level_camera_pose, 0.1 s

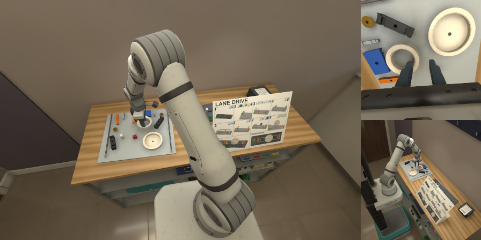R -206 663 511, 0 100 0, 6 0 -100, 33. Base. Head -9 52. Camera 763, 0 78 62, 100 0 0
R448666378500600500506500400033 B500500500 E500500

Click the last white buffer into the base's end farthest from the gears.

R434666372500600500510500401033 E499500
